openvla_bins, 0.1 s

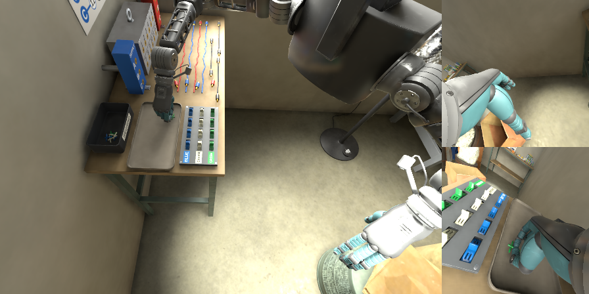R -204 -118 854, -3 51 86, -18 85 -50, 0, tips 18 39 105, 20 52 107, 7 44 64, -10 41 57. L 312 207 493, -5 50 87, 78 -52 34, 96, tips 15 12 123, 21 -106 124, 4 -106 125, -13 -107 122. Camera 700, 5 -50 -87

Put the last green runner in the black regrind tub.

124 128 124 128 126 128 0 128 128 128 128 128 128 128 128 128 128 128 128 128 128 128 128 128 128 255 128 128 128 128 128 128 128 128 128 128 128 128
